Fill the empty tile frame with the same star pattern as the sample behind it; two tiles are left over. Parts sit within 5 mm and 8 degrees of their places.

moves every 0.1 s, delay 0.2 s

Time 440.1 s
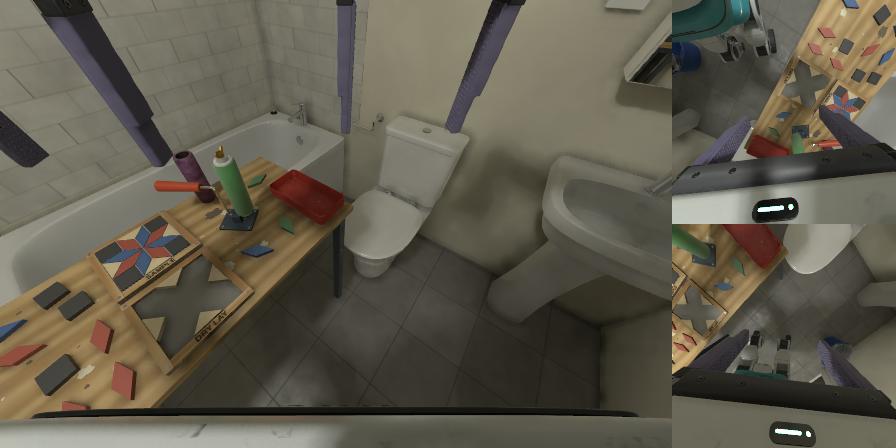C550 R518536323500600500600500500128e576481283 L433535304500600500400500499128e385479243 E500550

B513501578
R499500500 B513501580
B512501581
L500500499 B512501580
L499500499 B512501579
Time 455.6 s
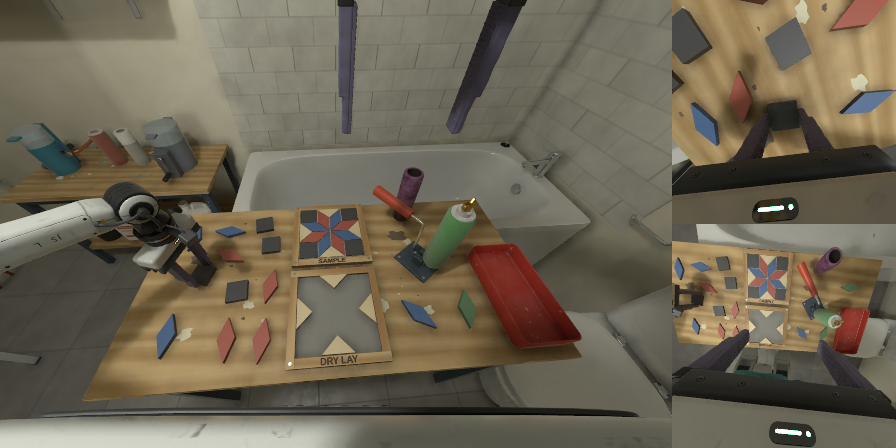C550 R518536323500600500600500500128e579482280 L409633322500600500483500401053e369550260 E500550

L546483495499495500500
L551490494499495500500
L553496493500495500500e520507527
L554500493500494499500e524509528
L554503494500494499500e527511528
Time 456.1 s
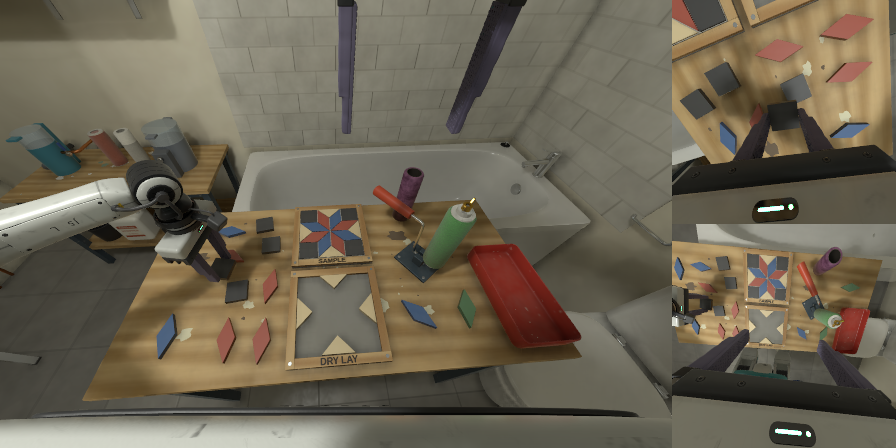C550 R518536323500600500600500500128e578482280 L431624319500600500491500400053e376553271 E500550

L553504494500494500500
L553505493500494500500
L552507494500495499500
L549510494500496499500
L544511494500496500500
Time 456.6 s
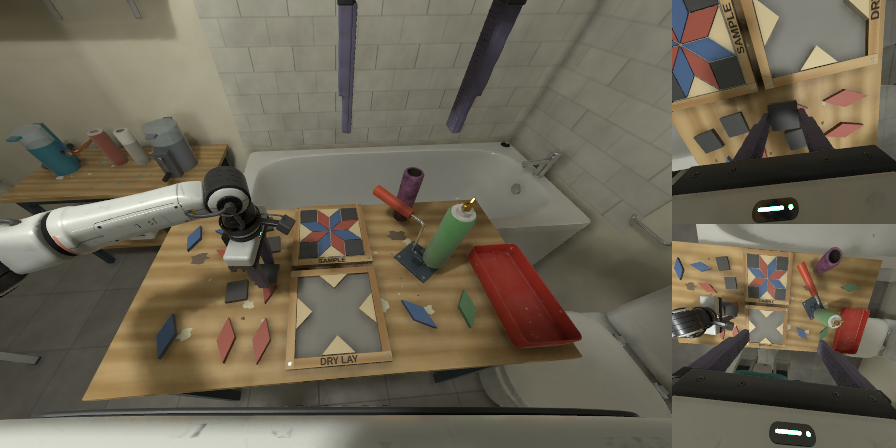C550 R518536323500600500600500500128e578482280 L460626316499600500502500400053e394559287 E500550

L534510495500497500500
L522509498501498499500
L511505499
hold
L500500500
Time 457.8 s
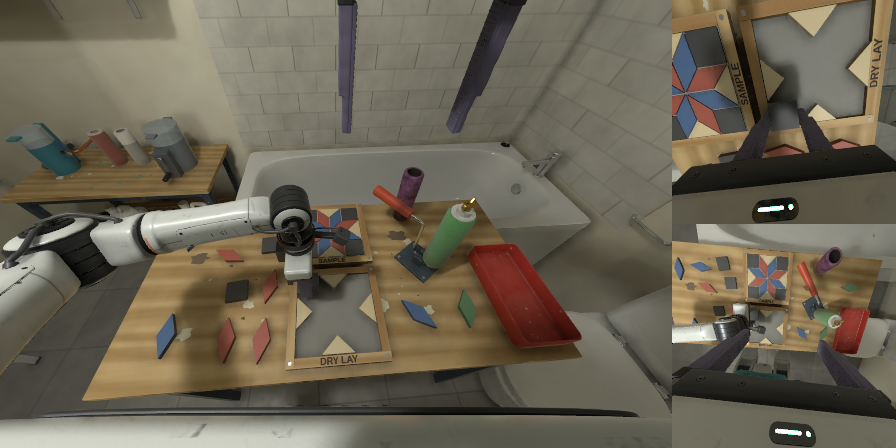C550 R518536323500600500600500500128e578482280 L479633314500600500507500400053e407565292 E500550

L500505500
L500503500
L500502500
hold
hold
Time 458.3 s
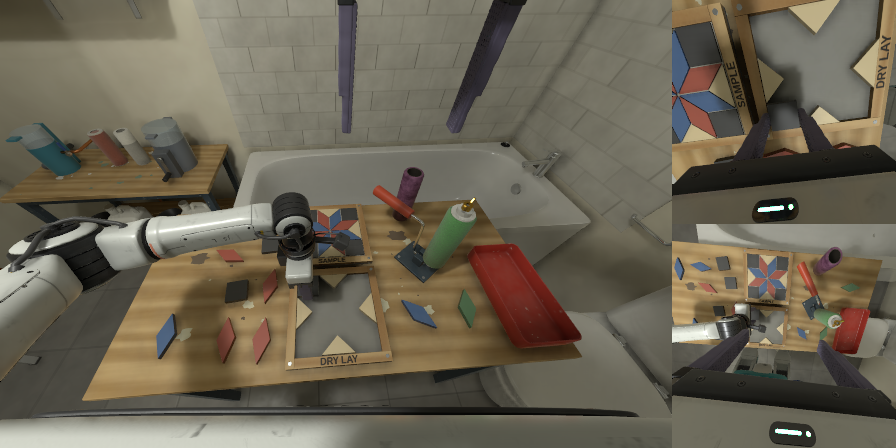C550 R518536323500600500600500500128e578482280 L479636314500600500507500400053e407566291 E500550

hold
L500500500500500500510
L500500500500500500506
hold
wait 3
L498495501
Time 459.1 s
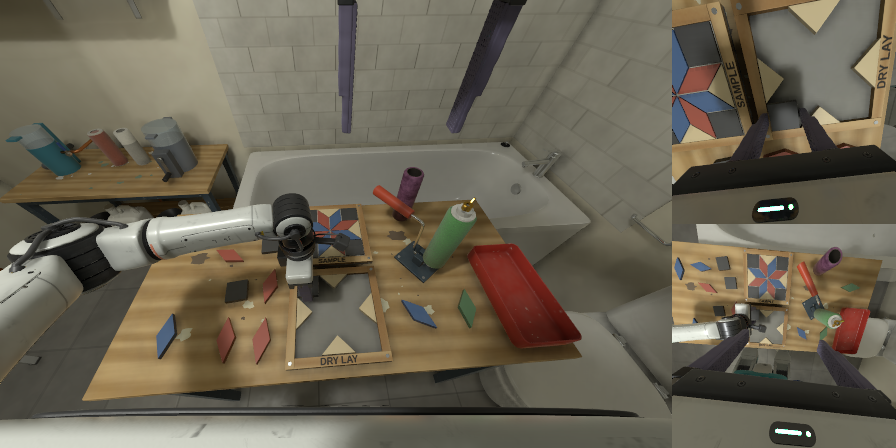C550 R518536323500600500600500500128e578482280 L479636314500600500507500400059e407566291 E500550

L495487504500498500500
L488483509500497500500
L479482515500497500500
L470485521500496500487
L464488526499495500500
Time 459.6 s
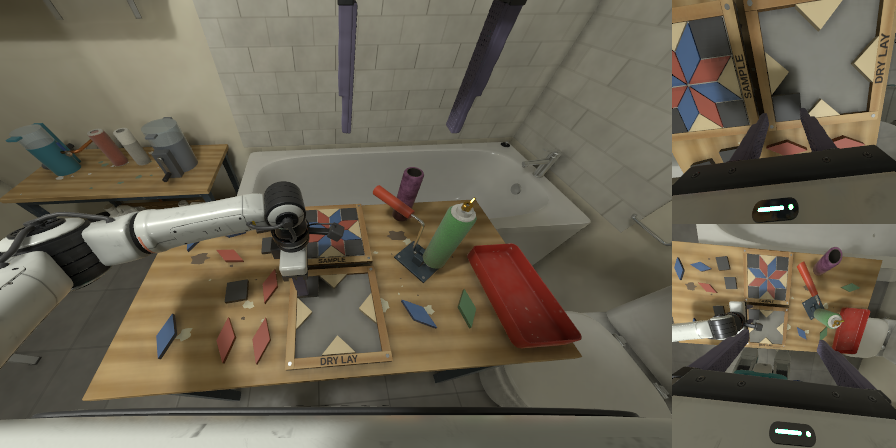C550 R518536323500600500600500500128e578482280 L474630317500600500511500401059e403562291 E500550

L460492529499495500500
L458495531500495500500
L456498531501494501500
L456500531501494501500
L456502531500494500500
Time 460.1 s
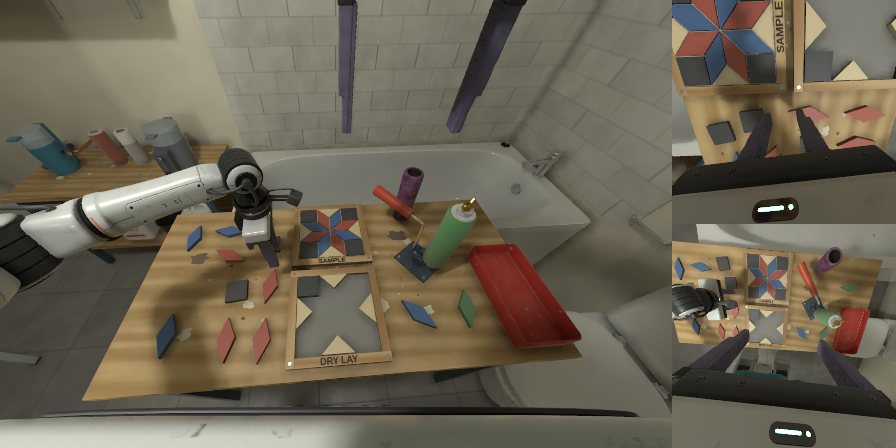C550 R518536323500600500600500500128e579482280 L449626335500600500522500402046e393557287 E500550

L456504531500494500500
L457506531501495500500
L457507531501495501500
L460508529501495501500
L465510525501496501500
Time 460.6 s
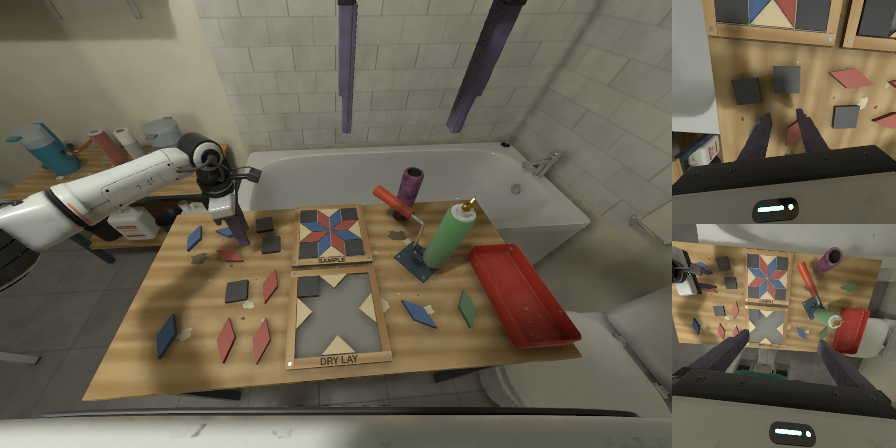C550 R518536323500600500600500500128e579482280 L425629352500600499532499405046e390555285 E500550

L472510520501497500500
L481509515
L489506509500499501500
hold
hold
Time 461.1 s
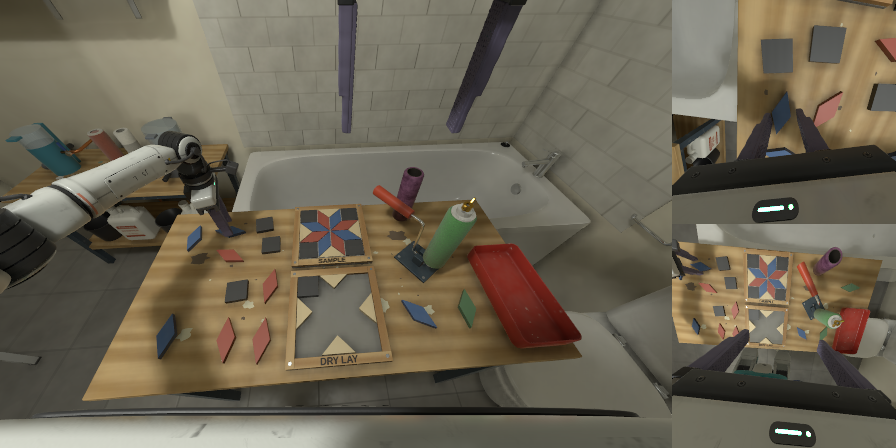C550 R518536323500600500600500500128e578482280 L414633360500600499536499407046e394555288 E500550

hold
L500501500
hold
hold
L500507500
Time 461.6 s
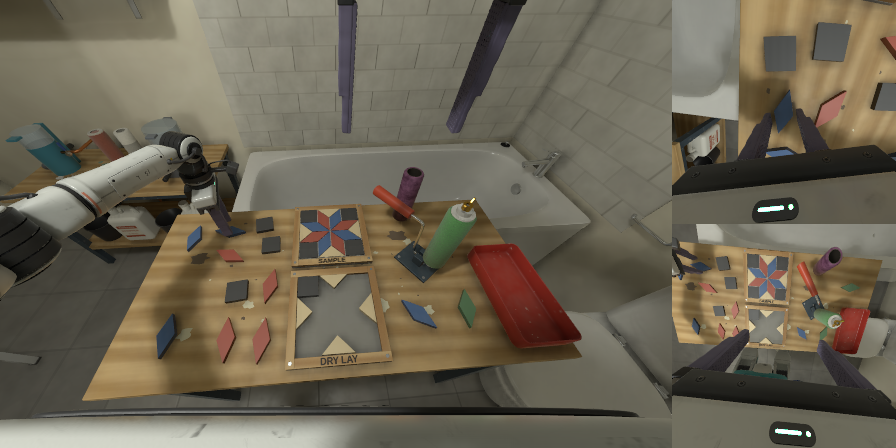C550 R518536323500600500600500500128e578482280 L414633360500600500536500407046e394555288 E500550

L500513500
L500511500
L501506500501500500487
L500503500
L499502500
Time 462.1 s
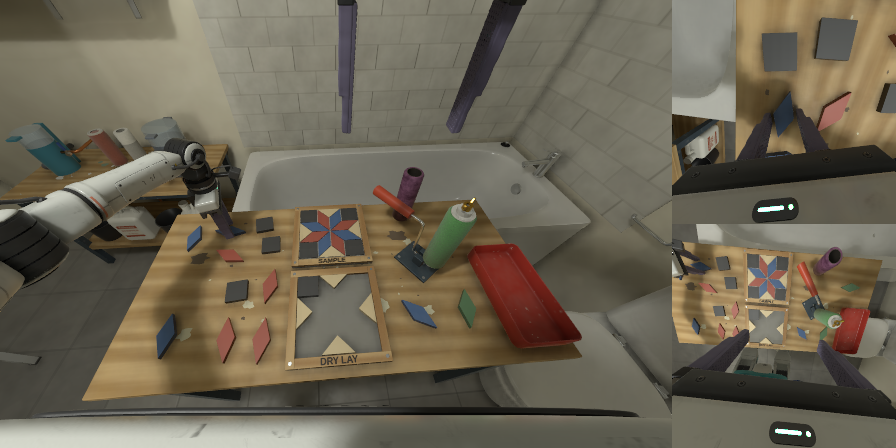C550 R518536323500600500600500500128e578482280 L414638360500600500536500407046e395557288 E500550

L500501500
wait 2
L500501500500500500495
hold
L501499499
L505488496499501500500
L511476492
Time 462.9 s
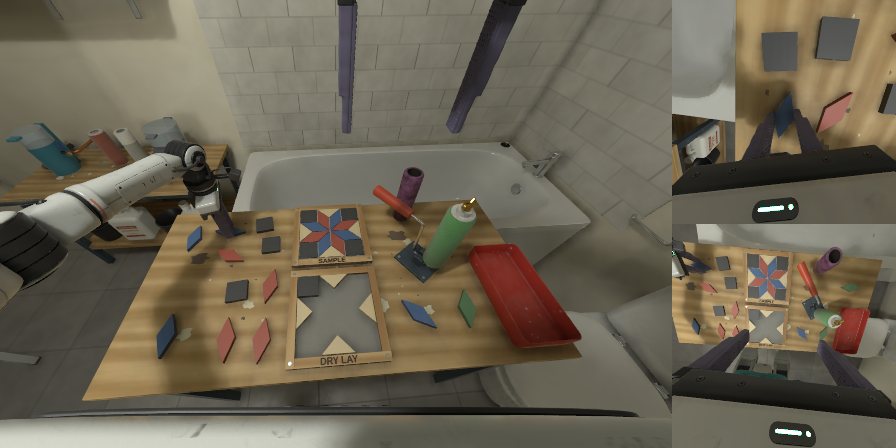C550 R518536323500600500600500500128e578482280 L414638360500600501536501407036e395557288 E500550

L518470486500502500500
L524472480500503500500
L530479474500504499500
L536487471499505499500
L539493468499505500500
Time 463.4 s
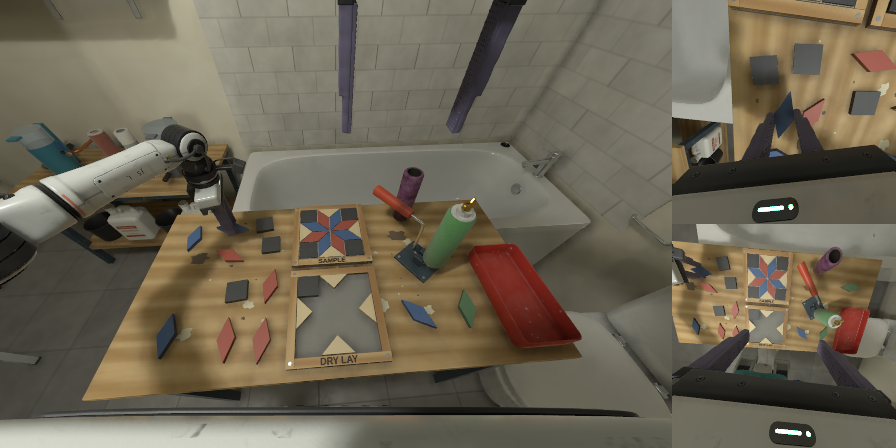C550 R518536323500600500600500500128e578482280 L427624349500600501530501405036e389553285 E500550

L541496466499505500500
L542499466499505499500
L542502466499505499500
L542504466499505500500
L542504466499505500500
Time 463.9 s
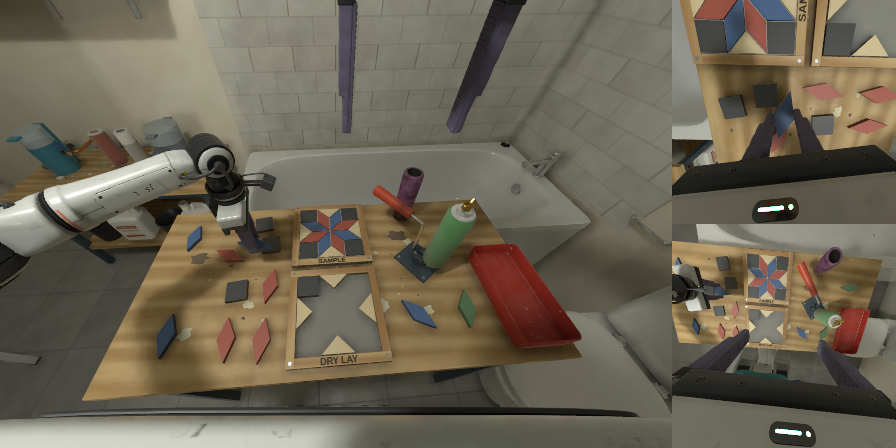C550 R518536323500600500600500500128e578482280 L450623331500600501521501402036e390555285 E500550

L542505465500505500500
L541506466500505499500
L540507468499505499500
L538509469499505500500
L534510472500504500500
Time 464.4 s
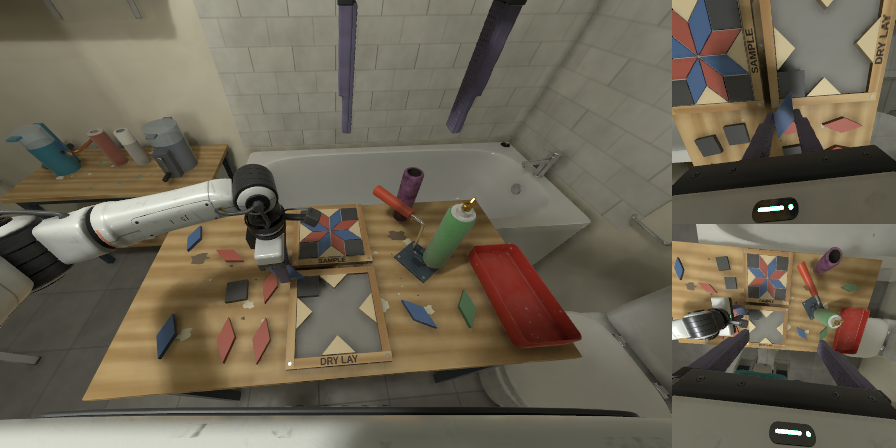C550 R518536323500600500600500500128e578482280 L470626314500600500513500401036e399561289 E500550

L529511476500503500500
L522511482
L514509489500501499500
L507505495
hold
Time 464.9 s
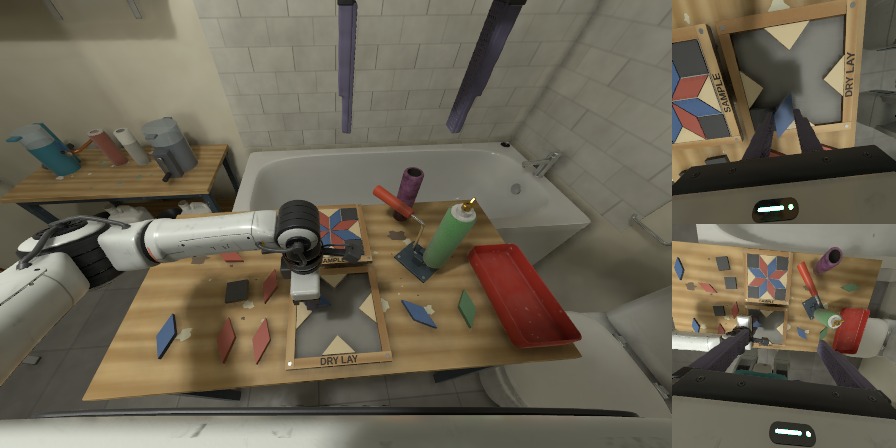C550 R518536323500600500600500500128e578482280 L485632303500600500508500400036e410566292 E500550

hold
hold
L500503500
L500507500
L500507500
L501505500
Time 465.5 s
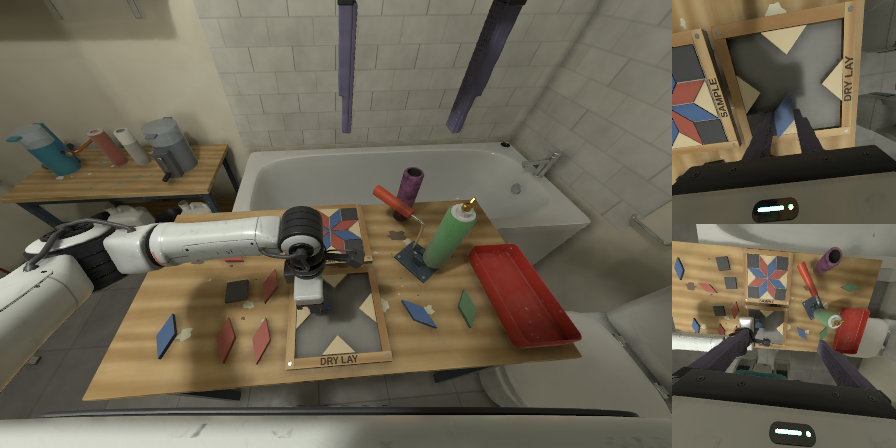C550 R518536323500600500600500500128e578482280 L485633302500600500508500400036e410567292 E500550

L501504500
L500504500
hold
hold
hold
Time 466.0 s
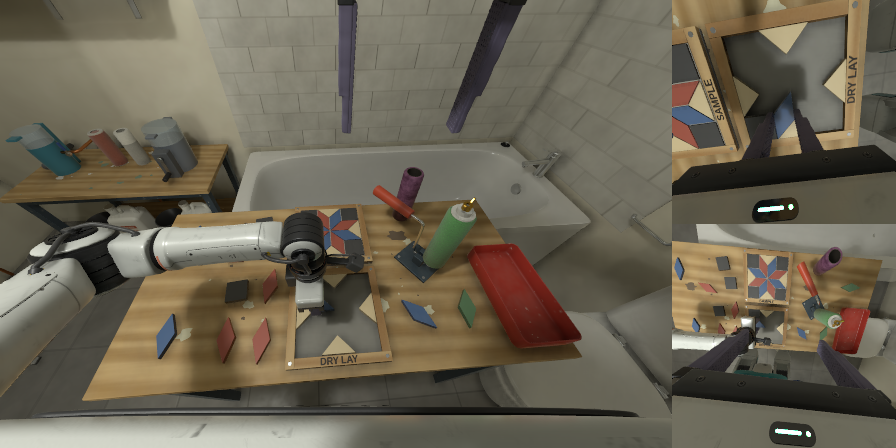C550 R518536323500600500600500500128e578482280 L485636302500600500508500400036e410568291 E500550

L500500500500500500510
L500500500500500500506
hold
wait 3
L498495501
L495488503500501500500
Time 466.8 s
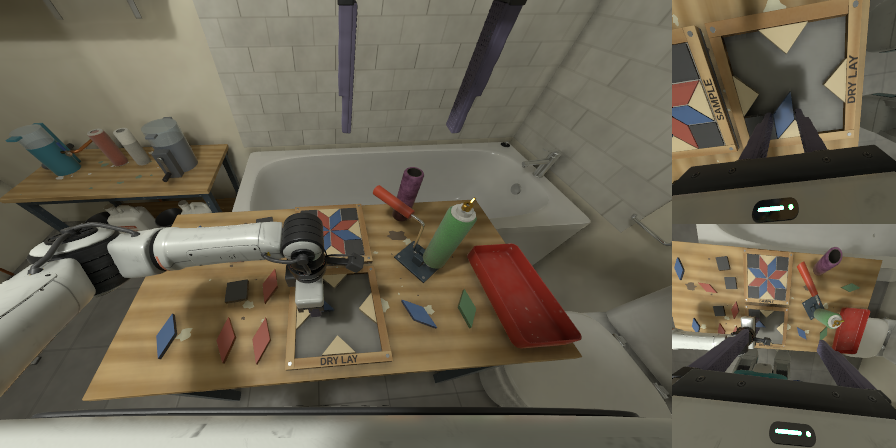C550 R518536323500600500600500500128e578482280 L485635302500600500508500400042e410568291 E500550

L486484509
L473486515
L462489520499501500504
L456492524
L454496526500501501500
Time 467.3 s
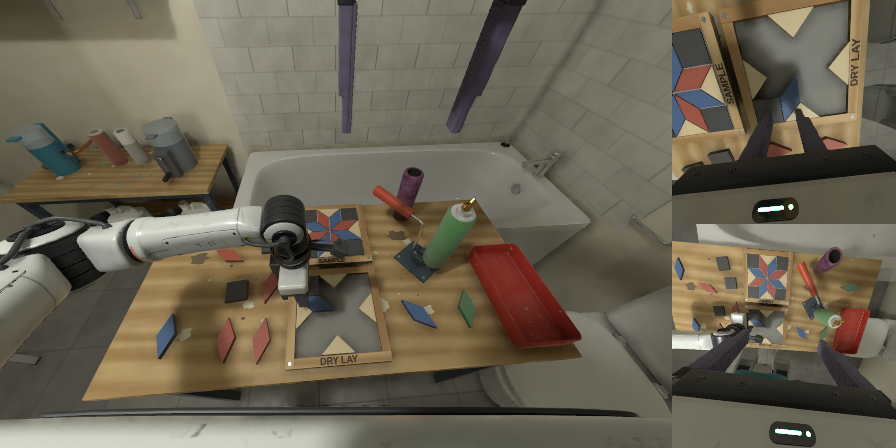C550 R518536323500600500600500500128e579482280 L471628310501600500506500400042e401563289 E500550

L453498526
L453500526500501500500
L452501526500502500500
L453503526
L453504526
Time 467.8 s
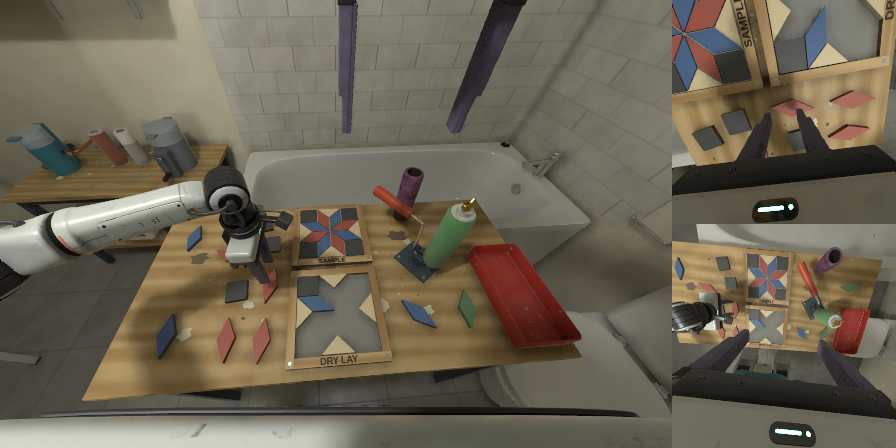C550 R518536323500600500600500500128e579482280 L448628322500600500504500400046e386557281 E500550

L454506525
L456507524501501500500
L463508521
L474509515500501501500
L485508508
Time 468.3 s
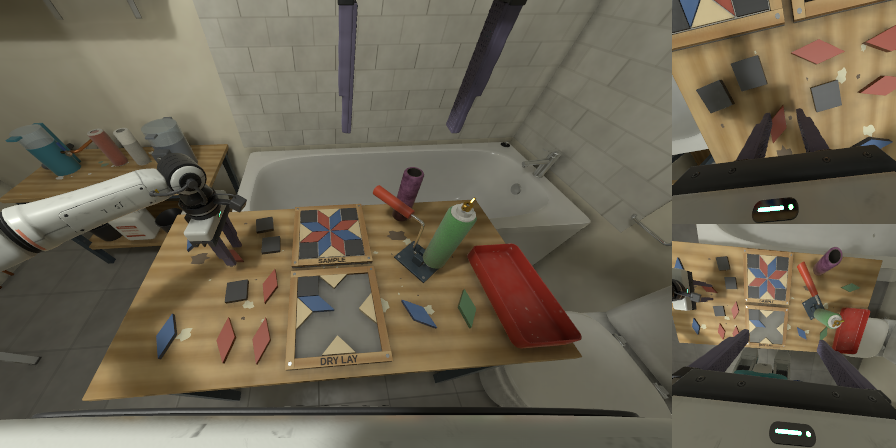C550 R518536323500600500600500500128e579482280 L424631336501600500502500400046e380554275 E500550

L494504503
hold
hold
hold
hold
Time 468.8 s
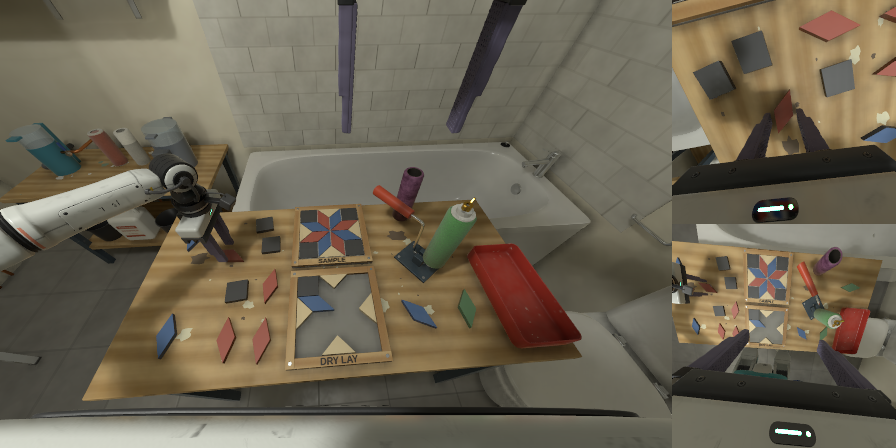C550 R518536323500600500600500500128e578482280 L420633338500600500502500400046e380555275 E500550

L501507501
L502513501
L501512500
L500506500501500500487
L500503499
L500502499
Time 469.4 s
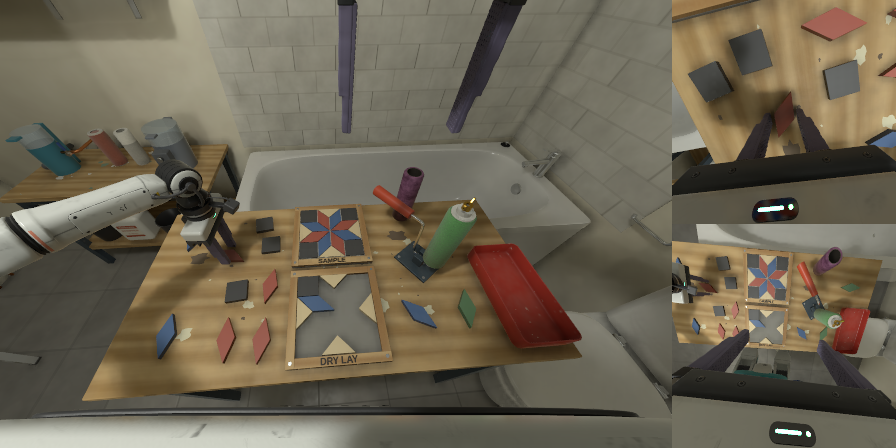C550 R518536323500600500600500500128e578482280 L420637338500600500502500400046e381557276 E500550

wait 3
L500501500500500500495
hold
L501499500
L505488497500497500500
L511476493500494500500
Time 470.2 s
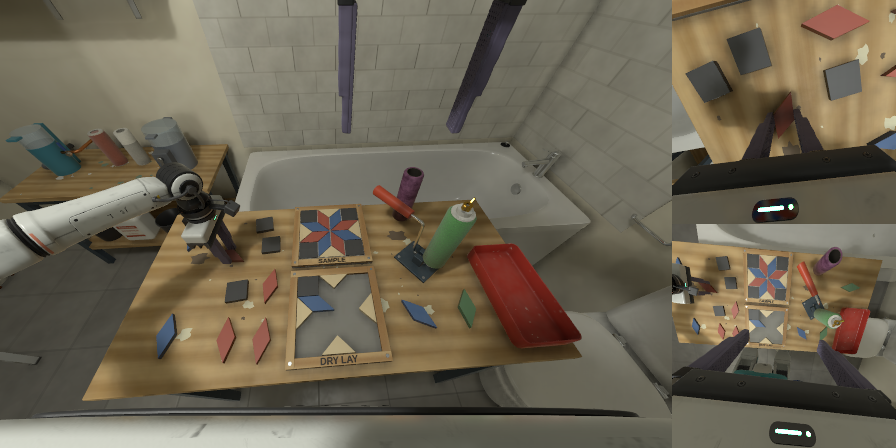C550 R518536323500600500600500500128e578482280 L421637337500600500503500400036e381557275 E500550

L519470486500491500500
L527472481499489500500
L534478477499487500500
L539484473500486500500e505497507
L542490471500485500500
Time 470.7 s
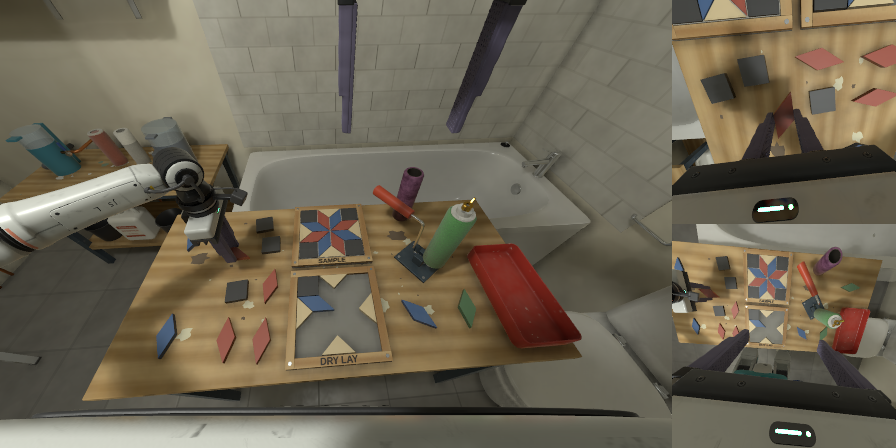C550 R518536323500600500600500500128e578482280 L435623328499600500523500403036e380554276 E500550

L543495470499484499500
L544500469499483499500
L544503469500482500500
L544506469500483500500
L544508470499484499500
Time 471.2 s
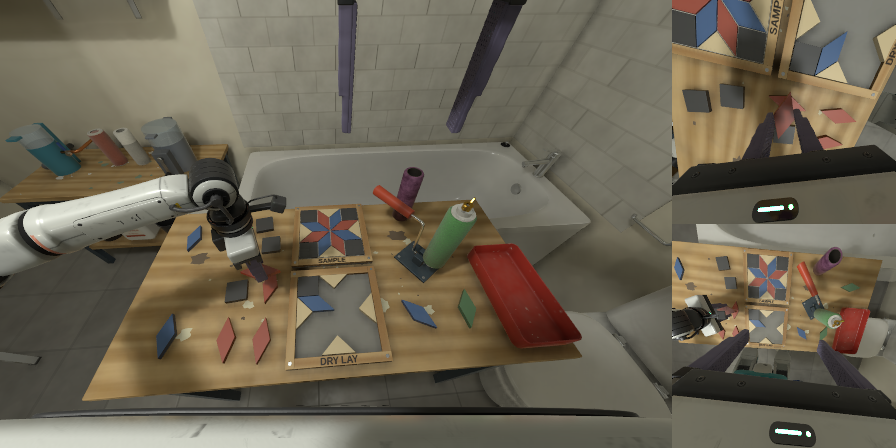C550 R518536323500600500600500500128e578482280 L459622311499600501551501414036e388557283 E500550

L542510471499485499500
L540512472500486500500
L535513475500487500500
L530513478500490499500
L522511485500493499500
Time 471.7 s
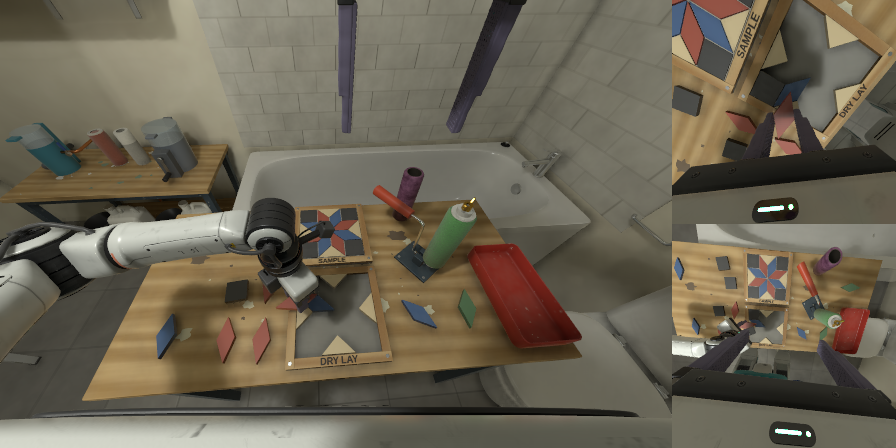C550 R518536323500600500600500500128e578482280 L478628298499600500570501429036e404567289 E500550

L515509490500495499500
L507505495
hold
hold
hold
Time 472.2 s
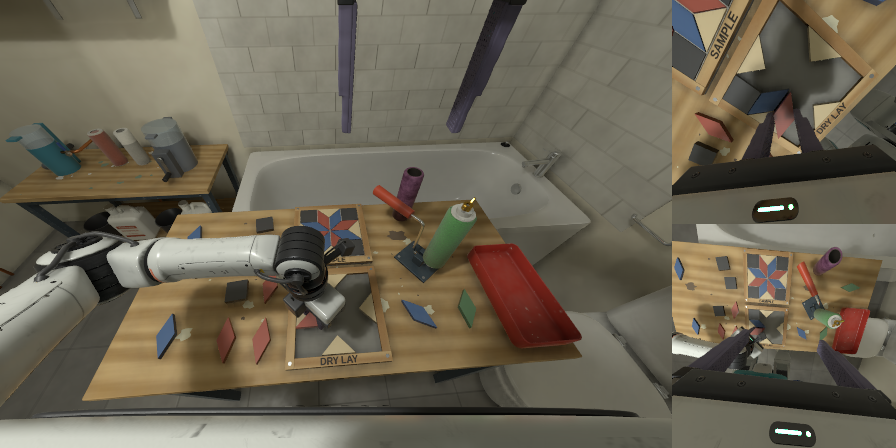C550 R518536323500600500600500500128e578482280 L486632293500600500576500435036e411571290 E500550

L500503500
L501507500500500501500
L501507500
L500505500
L499505500
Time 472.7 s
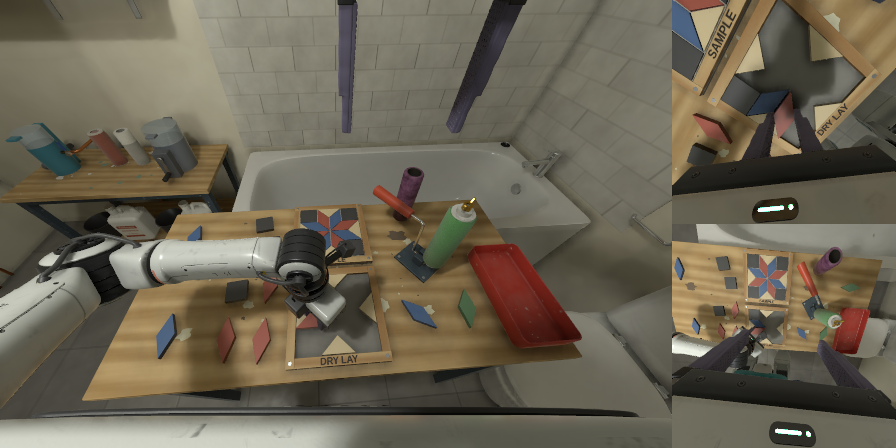C550 R518536323500600500600500500128e578482280 L486634293500600500576500435036e411572290 E500550

L500504500
hold
hold
hold
L500500500500500500510
L500500500500500500506
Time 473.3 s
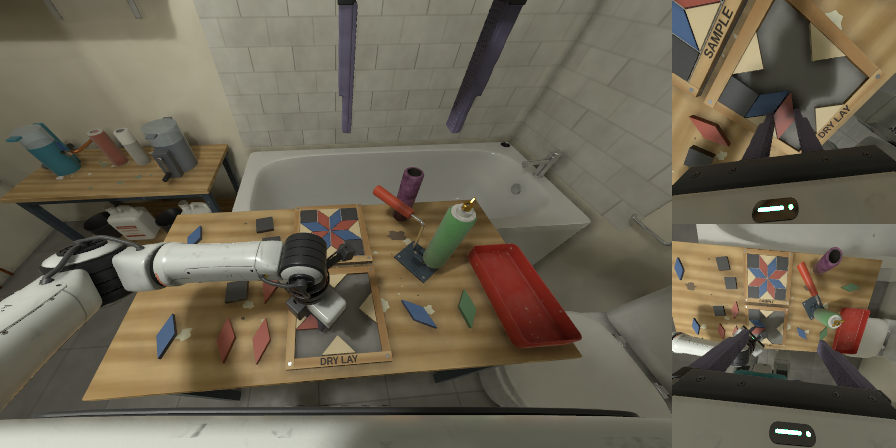C550 R518536323500600500600500500128e578482280 L486635293500600500576500435036e411573289 E500550

hold
hold
L498496499500498500500
L494488498500496500500
L486484496500494500500
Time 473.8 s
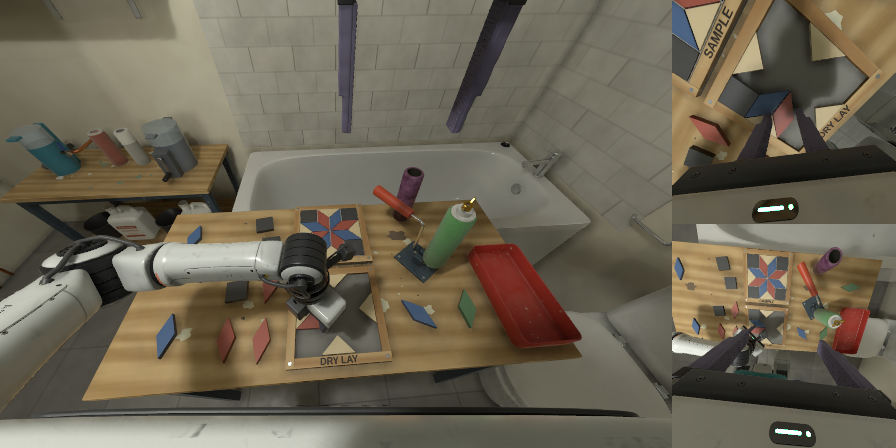C550 R518536323500600500600500500128e578482280 L485634292500600500577500436042e411573289 E500550

L475486492500491500500
L466491489500490500504
L461497487500489500500
L460502487499489500500
L461507487499491500500
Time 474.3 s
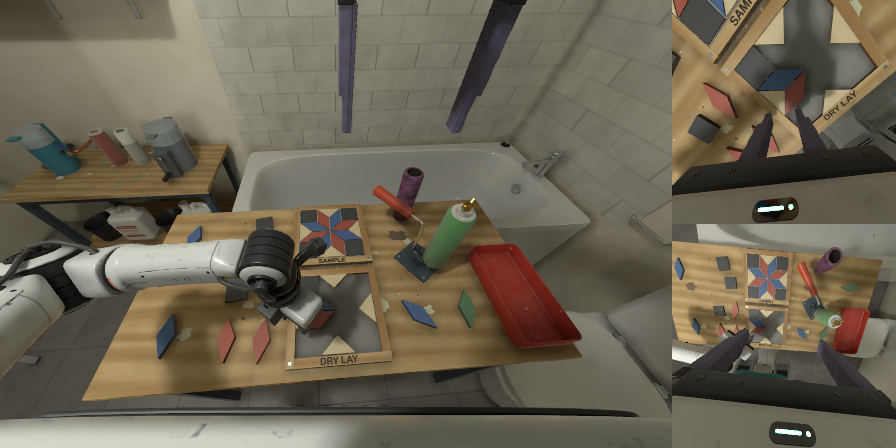C550 R518536323500600500600500500128e578482280 L471629288500600501586500449042e396570283 E500550

L467509489500493501500
L476509492500494501500
L485507496
hold
L499501499500499500500
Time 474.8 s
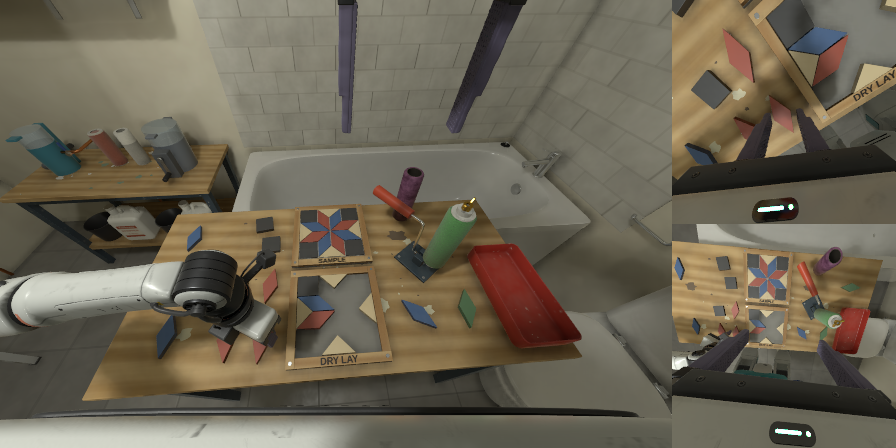C550 R518536323500600500600500500128e578482280 L456633283500600500592500460046e381567270 E500550

hold
hold
hold
L500507501500501500500
L500513501500502500500
L500512500
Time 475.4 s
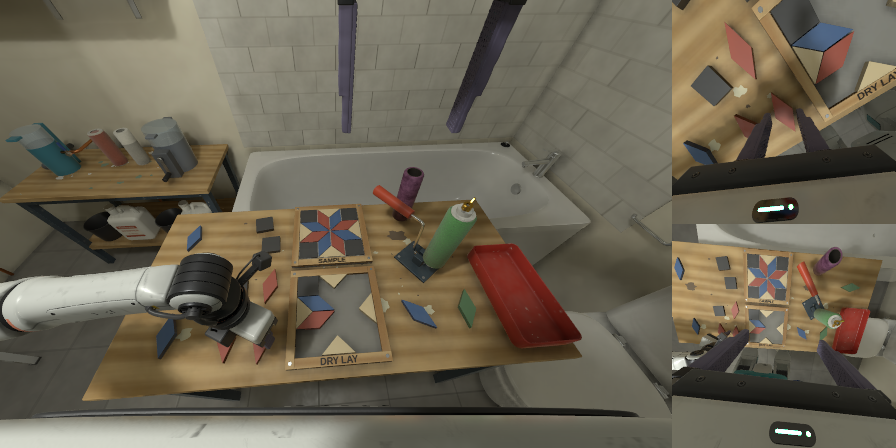C550 R518536323500600500600500500128e578482280 L455634283500600500592500461046e381567270 E500550

L500506500500501500486
L500503500
L500502500
hold
hold
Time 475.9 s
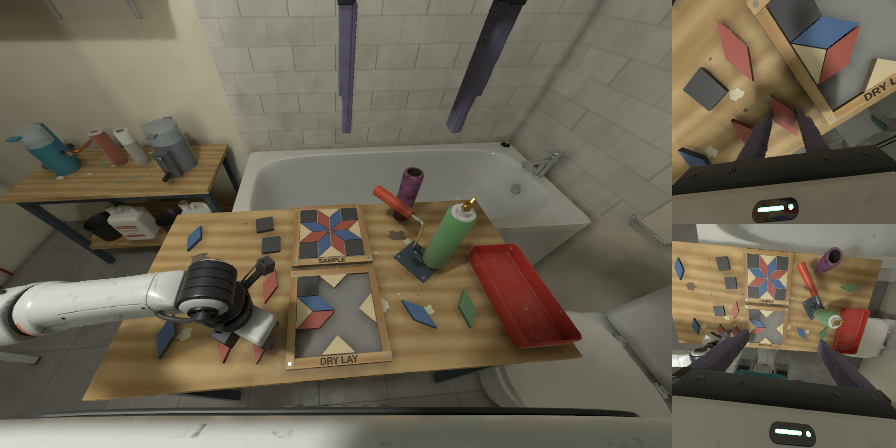C550 R518536323500600500600500500128e578482280 L455638283500600500591500459046e381569269 E500550

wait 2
L500500500500500500495
L501498500500499500500
L507486500500497500500
L515474501500494500500
L526472503500490501500e525501527
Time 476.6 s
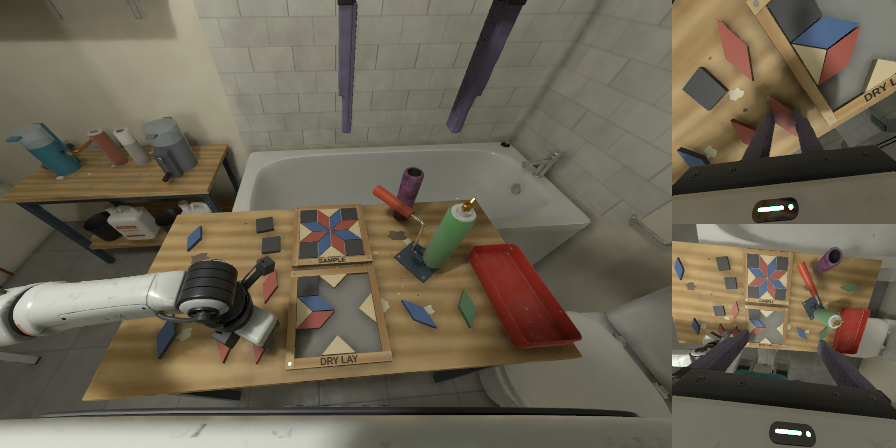C550 R518536323500600500600500500128e579482280 L457634283500600500593500462036e382568270 E500550

L536476504500488500500
L544485504500487500500e545505534
L549494504500486500500e549501534
L551501505500486500500e550495531
L551506505500486499500e549499522
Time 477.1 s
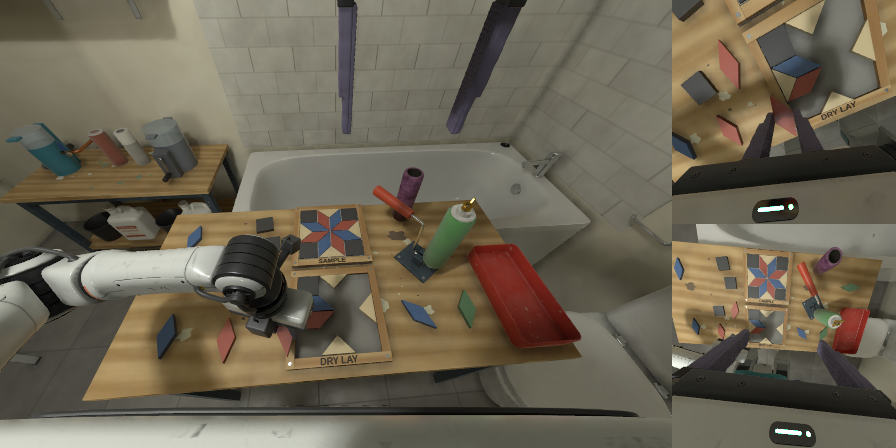C550 R518536323500600500600500500128e578482280 L479626285499600500599501485036e403570287 E500550

L546510504500487499500e545507512
L541512503500489499500e539510505
L531511503500492499500
L521509502501494499500
L510505501
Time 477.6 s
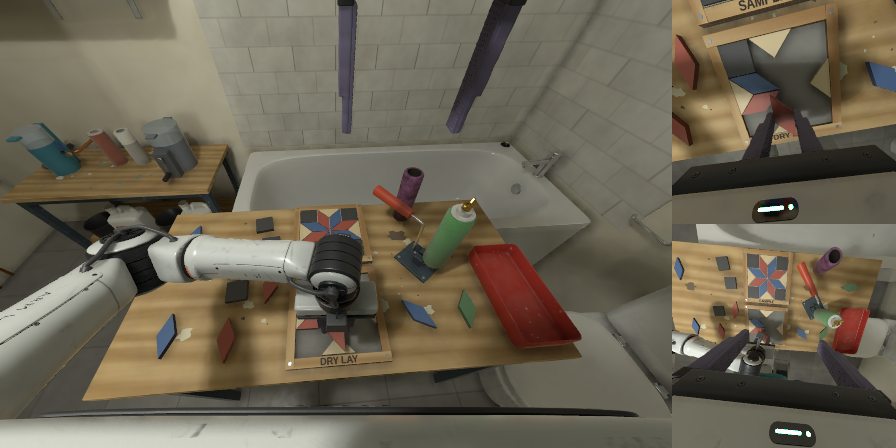C550 R518536323500600500600500500128e578482280 L501631287499600499600501506036e426572294 E500550

hold
L500500500
hold
hold
L500504500
L500508500
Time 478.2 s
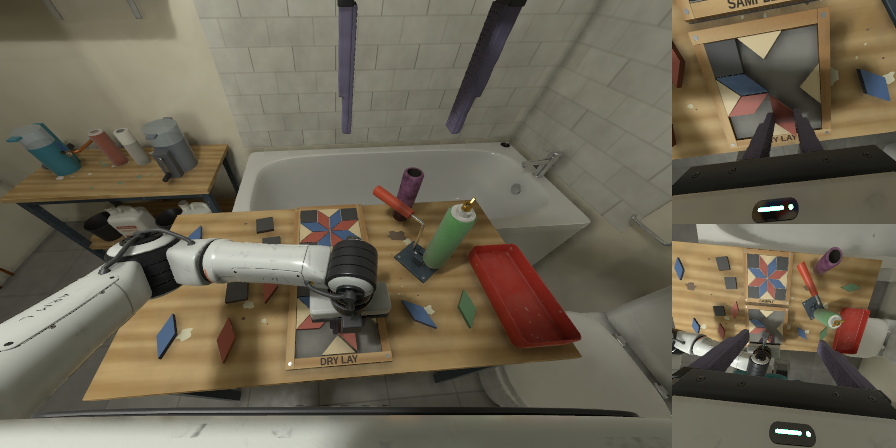C550 R518536323500600500600500500128e578482280 L503632287500600500600500507036e428573294 E500550

L500508500
L500505500
L500504500
L500503500
hold
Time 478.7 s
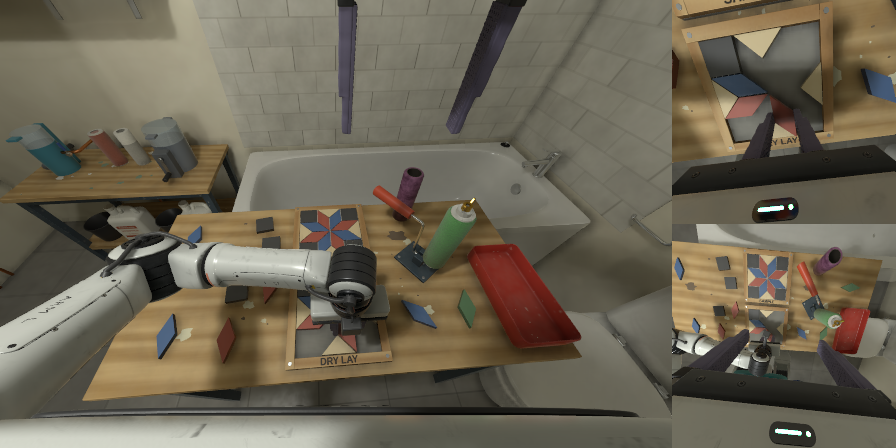C550 R518536323500600500600500500128e579482280 L503635287500600500600500507036e428575293 E500550

hold
L499500500
hold
L500500500500500500510
L501500500500500500506
hold
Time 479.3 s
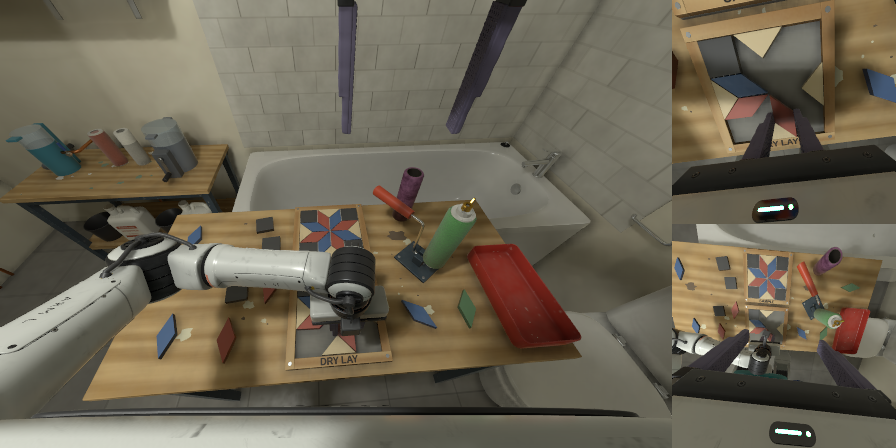C550 R518536323500600500600500500128e579482280 L503636287500600500600500507036e428575293 E500550

hold
L499499500
L496492501
L490485503500499500500
L478484508500498500500
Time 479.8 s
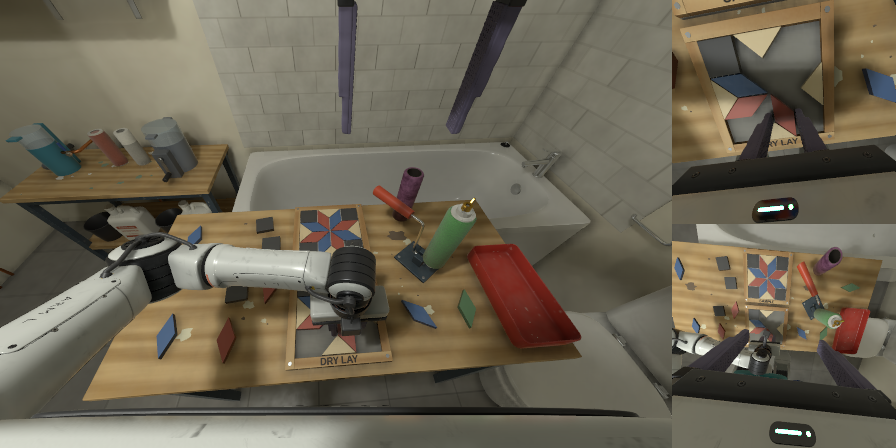C550 R518536323500600500600500500128e578482280 L502634287500600500600500507042e427574293 E500550

L465487512499498500519
L456491515499498500500
L451494517500498501500
L450497518500498501500
L449499518500498500500
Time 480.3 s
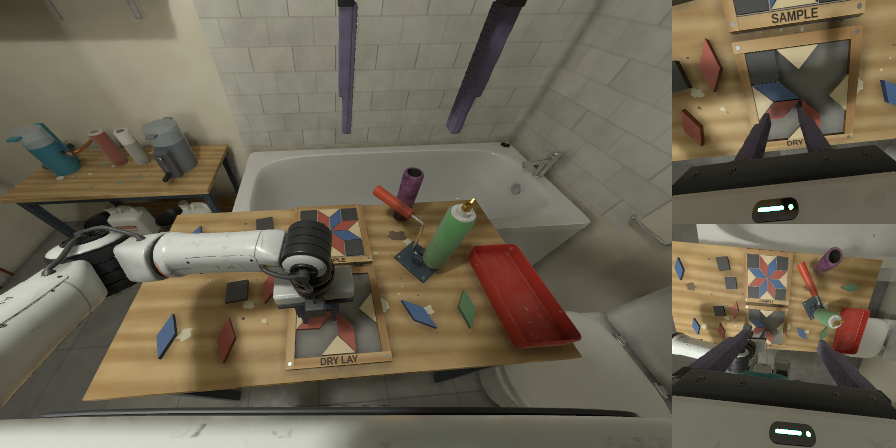C550 R518536323500600500600500500128e579482280 L480628295500600500599500511061e408569290 E500550

L449501518500497500500
L449502518500497501500
L449504518500498501500
L450505518500498500500
L452506517500498500500
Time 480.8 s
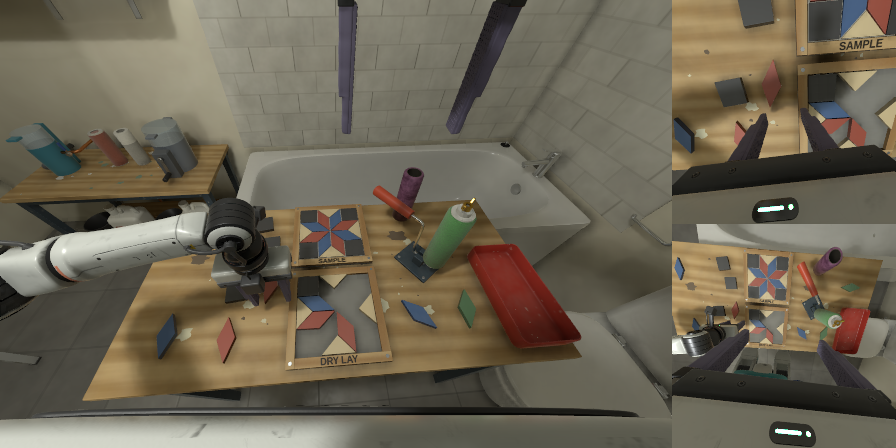C550 R518536323500600500600500500128e579482280 L452629305500600500599500516061e384562277 E500550

L456508515500498501500
L466509512
L477509508
L489506504
hold
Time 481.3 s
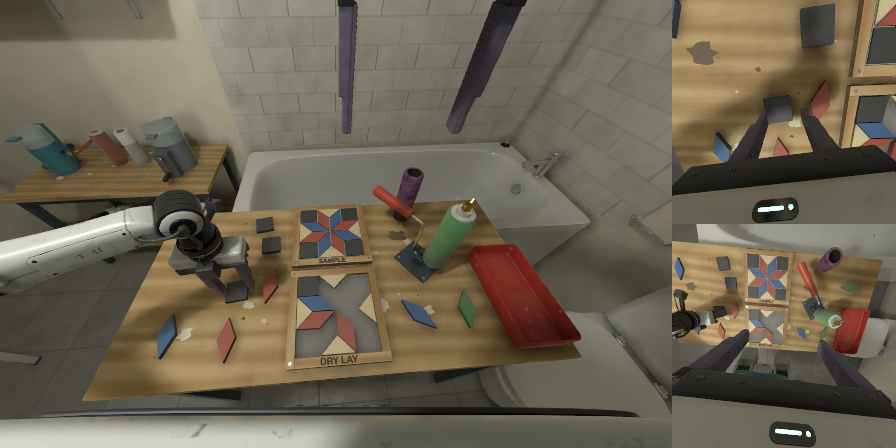C550 R518536323500600500600500500128e579482280 L434633311500600499598500518061e374557266 E500550

L500500500
hold
hold
L500507500500499500500
L500513500
L500511500
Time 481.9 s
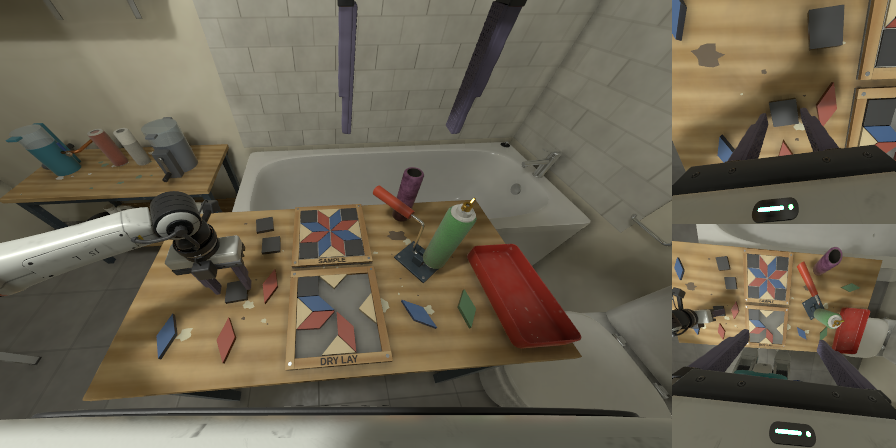C550 R518536323500600500600500500128e578482280 L433635311500600500598501519061e374558266 E500550

L501506500500500500488
L501503500
L500502500
hold
hold
